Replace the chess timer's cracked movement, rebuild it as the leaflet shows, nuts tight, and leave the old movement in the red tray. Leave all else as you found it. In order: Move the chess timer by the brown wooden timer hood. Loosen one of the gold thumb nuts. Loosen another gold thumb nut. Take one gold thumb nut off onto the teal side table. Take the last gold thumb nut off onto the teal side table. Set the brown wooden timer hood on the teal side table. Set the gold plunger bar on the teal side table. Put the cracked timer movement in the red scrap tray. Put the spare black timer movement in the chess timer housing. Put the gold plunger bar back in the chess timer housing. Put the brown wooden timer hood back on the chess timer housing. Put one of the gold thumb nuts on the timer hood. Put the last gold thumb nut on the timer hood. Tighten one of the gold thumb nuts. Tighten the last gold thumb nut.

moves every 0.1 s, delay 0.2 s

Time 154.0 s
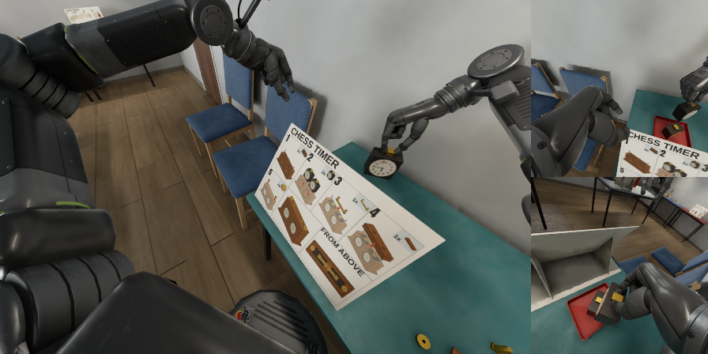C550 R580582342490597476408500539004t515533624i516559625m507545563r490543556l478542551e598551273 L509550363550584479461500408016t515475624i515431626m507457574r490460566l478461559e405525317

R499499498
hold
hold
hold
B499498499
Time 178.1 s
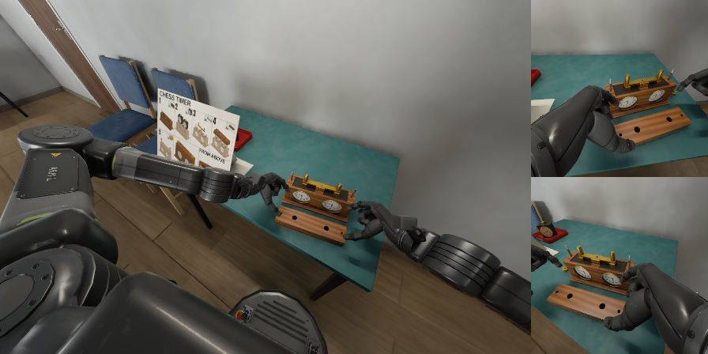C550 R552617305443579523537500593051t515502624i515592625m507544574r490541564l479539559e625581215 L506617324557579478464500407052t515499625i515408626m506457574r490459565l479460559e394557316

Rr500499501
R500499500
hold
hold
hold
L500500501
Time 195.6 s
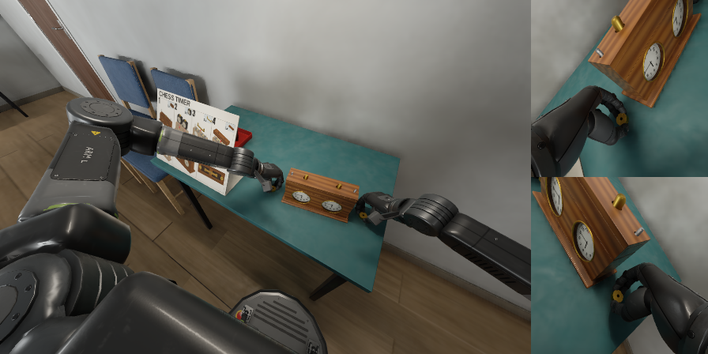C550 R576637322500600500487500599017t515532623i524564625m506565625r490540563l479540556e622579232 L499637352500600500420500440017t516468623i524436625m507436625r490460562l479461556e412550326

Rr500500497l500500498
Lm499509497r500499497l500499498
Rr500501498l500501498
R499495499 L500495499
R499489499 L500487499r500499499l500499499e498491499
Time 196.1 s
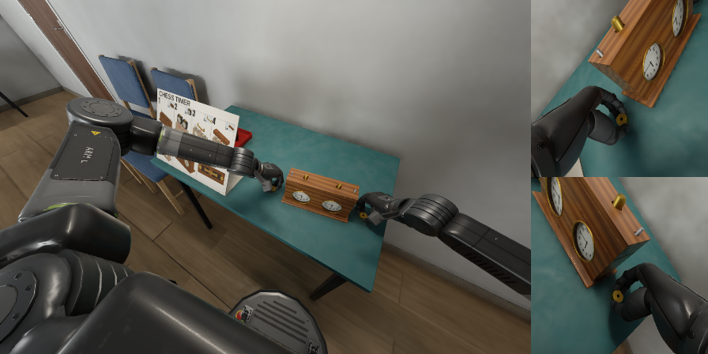C550 R576637322500600500487500599017t515532624i523564625m506565625r491540558l479540553e622579232 L499637352500600500420500440017t516468624i524436625m507436625r490460559l479460553e412550326

R500480499r499501499l500501499 L500476499500498500500e497484498
R499471499500498500500 L501466499500495500500e496481497
R497464500500494499500 L503461498500491500500r499499499l500499499e497481497
R495459501500488500500r500502499 L505458497500486500500e500481498
R494457502500484500500 L506458496500482500500
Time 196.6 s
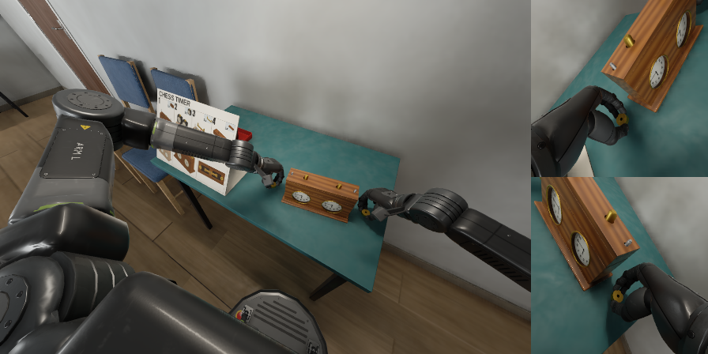C550 R576630321500600500486500599017t515532624i523564625m506565625r490542557l478542551e623576232 L499628352500600500422500437017t516468624i524436625m506436625r490459557l478459552e410545325

R494456502500483500500 L507458496500481500500
R493458502500483500500 L507460496500482500500
R492460503500483500500e500482510 L508462497500482500500e516478501
R492467502500483500500e499485511 L507470496500481501500
R493478502500484500500 L506480497500481501500
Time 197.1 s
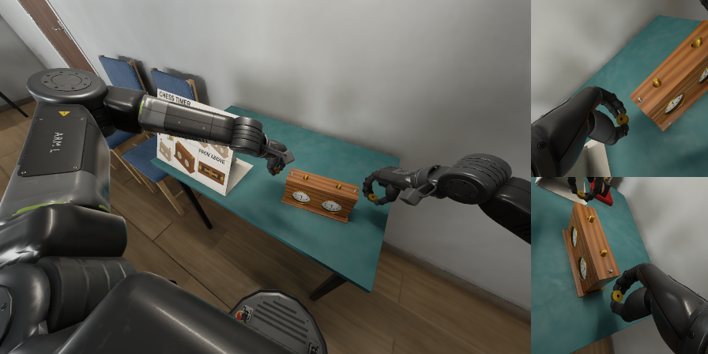C550 R573609323500600500461500592017t515532624i523564625m506565625r490543556l478542551e625566235 L503607351501600500445501417017t516468624i524436625m506436625r490458556l478458551e412536325

R494487502500484501500 L506488497500481500500
R494491502500483501500 L506493497500481500500
R494494501500483500500 L506496497500482500500
R494497501500483500500 L506497497500481500500
R493498501500483500500 L506498497500481500500e527494504
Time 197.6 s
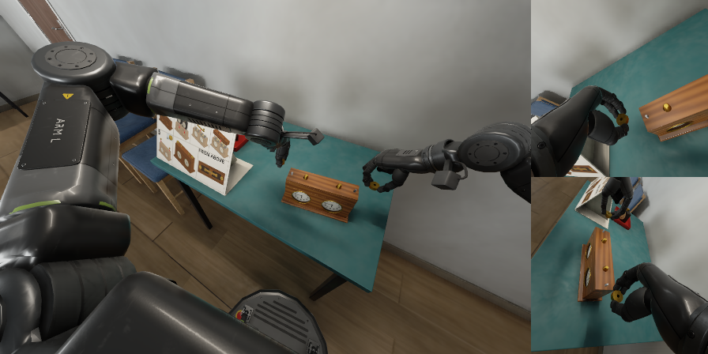C550 R569598324500600500435500576017t515532624i523564625m506565625r490543556l478542551e623562240 L506597349500600500476500403017t516468624i524436625m506436625r490458556l478458551e423529327

R493499502500484500500 L506499496500481500500
R493498502500484500500 L506499496500482501500
R493499501500484500500 L506499496500482501500
R493498501500483500500 L506498497500482500500
R493499502500483500500 L506498497500481500500
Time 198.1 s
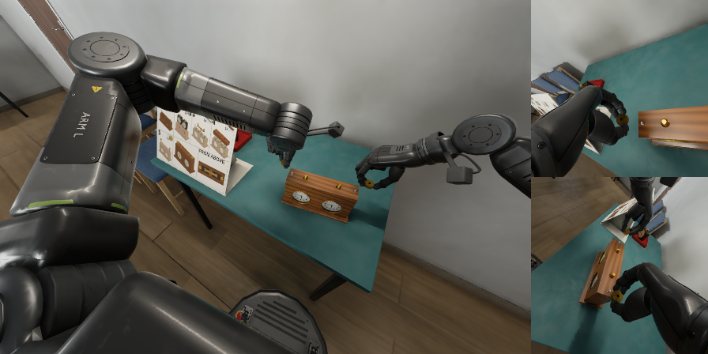C550 R566597326500600500415500553017t515532624i523564625m506565625r490543556l478542551e620563246 L509597348500600500511500401017t516468624i524436625m506436625r490458556l478458551e436527330

R493498502500483500500 L506499497500481500500
R493498502500484499500 L506499496500482500500e524498499
R493498501500484499500 L506498496500482500500e521499499
R493499501500485500500 L505497497500483500500e521502499
R495499501500488500500 L504499498500486500500e517502499
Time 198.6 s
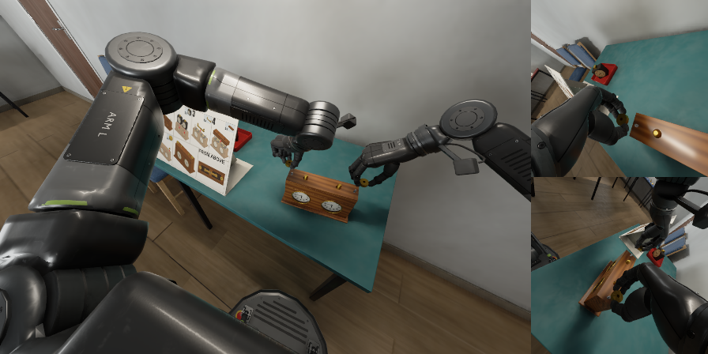C550 R563597327500600500403500524017t515532624i523564625m506565625r490543556l478542551e615564254 L513597347500600500543500410017t516468624i524436625m506436625r490458556l478458551e448527330

R496498501500492500500 L503499498500489500500e512501499
R497498500500495500500 L501499498500494500500
L500499499
hold
Rt501517494i499490497
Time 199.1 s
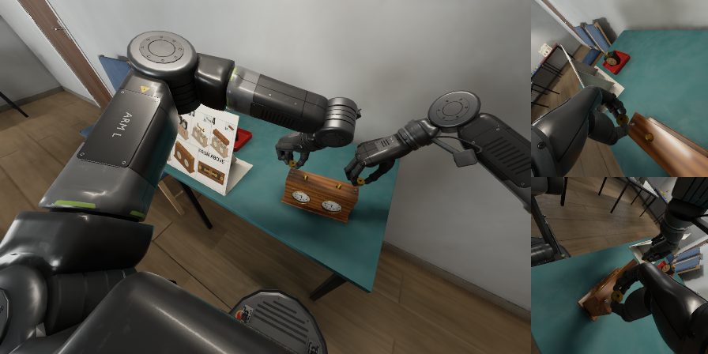C550 R561597327500600500400500505017t515532624i523564625m506565625r490543556l478542551e611564259 L515597346500600500563500422017t516468624i524436625m506436625r490458556l478458551e455528329

hold
R500503499 L500503499
R501510498e502502497 L500510498
R502515498 L500515498
R501516499 L500517498t500482494m500509496r500499500
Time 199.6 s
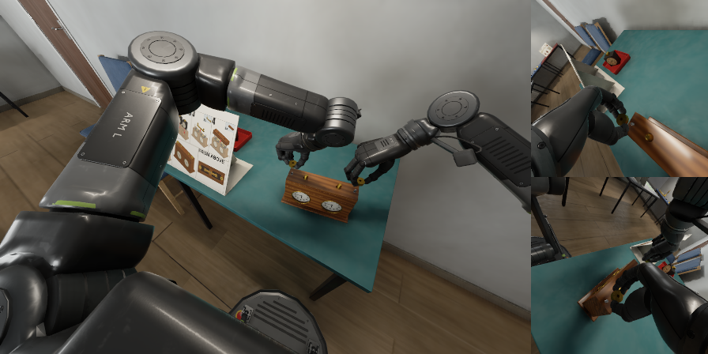C550 R561597327500600500400500505017t515532624i524564625m506565625r490543556l478542551e611564259 L515597346500600500563500422017t516468624i524436625m506436625r490458556l478458551e456528330

R500514499 L500514499
R499510499 L499510499
R499505499 L499505500
hold
L499499499
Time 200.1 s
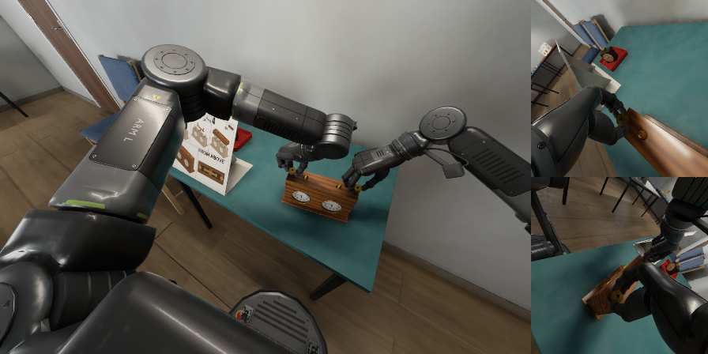C550 R561605327500600500400500505017t515532624i524564625m506565625r490543556l478542551e612567258 L515605345500600500563500422017t515468624i524436625m506436625r490457556l478458551e457532330

hold
R499499499
R499499499500504500500 L499499499500503500500
R497500500500511500500 L499500500500510500500
R497500500501517499500 L499500501500517500500
R498499500501521499500 L499500501500522500500
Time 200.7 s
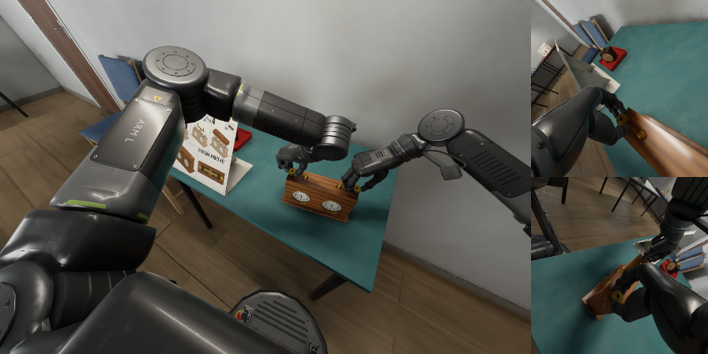C550 R561606327500600500400500505017t515532624i524564625m506565624r490543556l478542551e612567258 L515605345500600500563500422017t515469624i524437625m506436625r490457556l478458551e457533330

R498500500500529500500t503519494e506501493 L499500501500529499500e477494500
R499500500500540500500e515494477 L499500501500539499500
R499499500501546500500 L499500500500546500500
R499500499501547500500 L499499500500547500500
R499500500500546500500e503505493 L499500500500546499500e456502495
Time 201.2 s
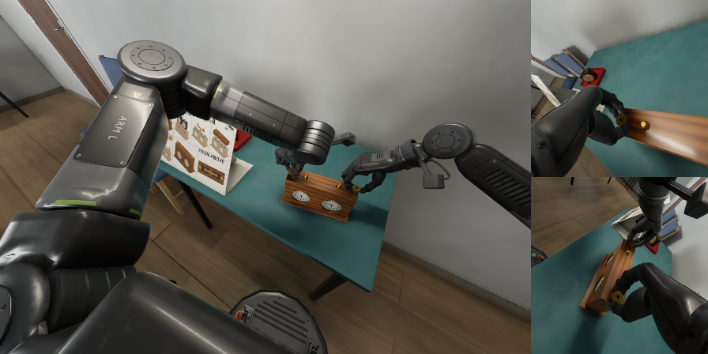C550 R561606328501600500415501552017t515531624i524562625m507564624r490543556l478542551e617567250 L515606346500600500519500402017t514469624i524437625m506437624r490457556l478458551e446530331

R499500500500546500500 L499500500500546499500
R499500500500546500500 L499499500500545499500
R499499500500543500500 L500499500500542499500t502481494i498507498e473501493
R500499500500540500500 L500500500500540500500e483492493
R500499500500537500500 L500500500500536500500
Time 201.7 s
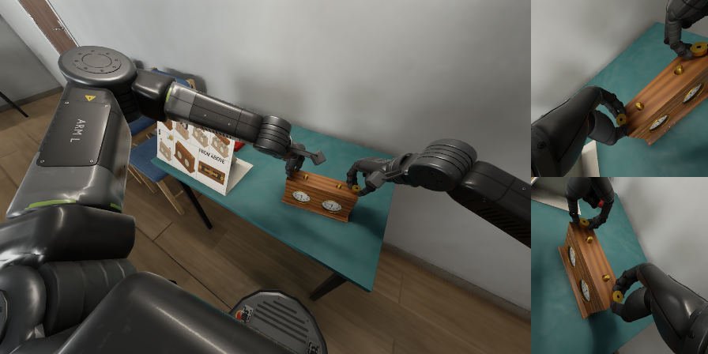C550 R561606328501600500473500596017t515531624i524563625m507564624r490543556l478542551e619567247 L515606346500600500446500416017t514469624i524437625m506437624r490457556l478458551e425532329

R500499500500534500500e484500523 L500499500500533499500
R500499500500531499500 L501499500500531499500e491518502
R500499500499532499500 L501499500500532499500e490537505
R500500499499535499500e478499527 L501500499500535500500e495549507
R500500499499537500500e478487528 L501499499500537500500e504549507
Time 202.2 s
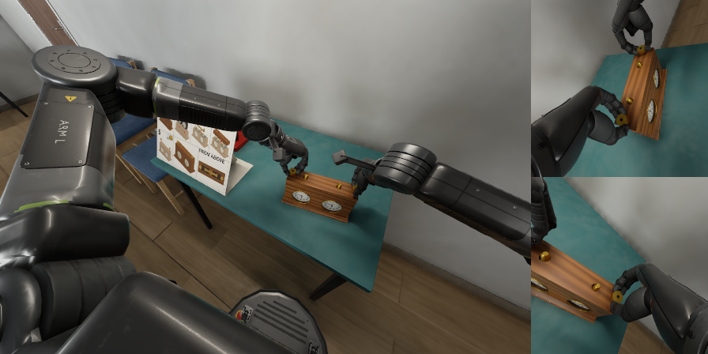C550 R561606328500600501544500590017t515531624i524563625m507564624r490543556l478542551e613569257 L515606346500600500404500473018t515469624i523437625m506437624r490457556l478458551e419532327

R500500500499541500500t504520493m499492497e477473529 L500499499500541500500
R501499499499545500500e474465530 L500500499500545500500
R501499499499541499500e476468525 L501499499500542500500
R501499499499532499500e480474518 L501499498500533500500
R501498498499520500500e486482511 L501499498500520501500
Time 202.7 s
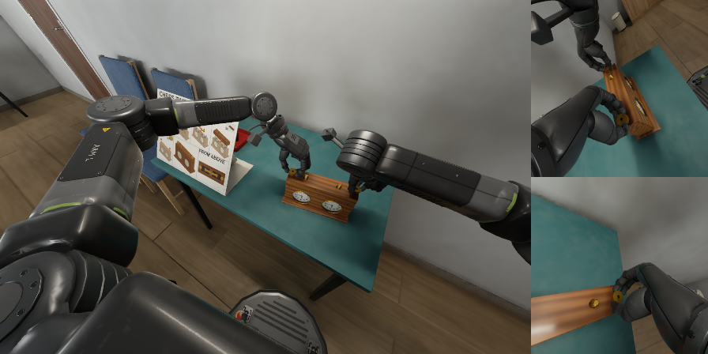C550 R561606328499600501592500540017t515531624i524563625m506564624r490543556l478542551e601560271 L515606346500600500409500541017t516469624i523436625m506437624r490457556l478458551e424551331

R501498498499509500500 L501499498500508501500e508505501
Lt499481493i499509497
hold
R501499499
hold
